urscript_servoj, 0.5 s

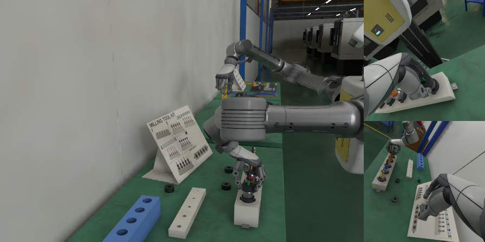R joints 56 82 -24 100 117 -85 -29, 588 -388 354, 0 0 -100, 40 92 0, 8, tips 17 34 123, 18 68 124, 7 47 80, -11 43 71. L joints 85 56 -84 122 128 -75 -92, 426 130 128, 0 -1 -100, 97 24 0, 34, tips 14 -25 134, 26 -76 135, 7 -76 135, -11 -44 68. Torso joints 761. Base. Camera 342 1155 627, 29 -92 -25, -96 -29 -2
servoj([0.9770, 1.4244, -0.4260, 1.7529, 2.0364, -1.4796, -0.5053]) # right
rq_move(236) # right
set_thumb([0.017, 0.034, 0.123]) # right
set_index([0.018, 0.068, 0.124]) # right
set_middle([0.007, 0.047, 0.080]) # right
set_ring([-0.011, 0.043, 0.071]) # right
servoj([1.4819, 0.9694, -1.4697, 2.1349, 2.2271, -1.3088, -1.6125]) # left
rq_move(171) # left
set_thumb([0.014, -0.025, 0.134]) # left
set_index([0.026, -0.076, 0.135]) # left
set_middle([0.007, -0.076, 0.135]) # left
set_ring([-0.011, -0.044, 0.068]) # left
set_torso([0.761])
set_base([0.000, 0.000, 0.0000])

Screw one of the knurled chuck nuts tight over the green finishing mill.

servoj([0.9718, 1.4271, -0.4244, 1.7580, 2.0373, -1.4746, -0.5054]) # right
set_thumb([0.017, 0.033, 0.123]) # right
servoj([1.5359, 0.7484, -1.4934, 2.1834, 2.0462, -1.7247, -2.1997]) # left
rq_move(176) # left
set_index([0.025, -0.076, 0.135]) # left
set_torso([0.762])
